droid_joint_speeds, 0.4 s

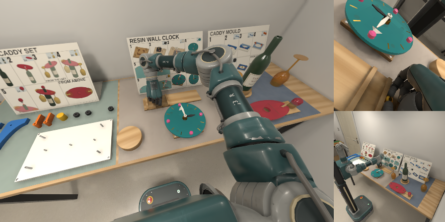R joints 95 15 -116 57 -52 99 37, 557 -73 8, 7 0 -100, -100 -1 -7, 2, tips 17 34 106, 18 58 108, 7 44 66, -9 40 58, -21 39 53. Torso joints 580. Base. Head -14 53. Camera 127 -20 494, 59 -14 -80, -24 -97 0

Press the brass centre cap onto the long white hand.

[0.17, 0.17, 0.02, 0.31, 0.05, 0.01, 0.13, 1.00, 0.000, 0.000, 0.000, 0.000, 0.000, 0.000, 0.000, 0.003, -0.006, -0.002, 0.004, -0.004, 0.000, 0.003, -0.002, 0.000, 0.000, 0.000, 0.000, 0.00, 0.00]
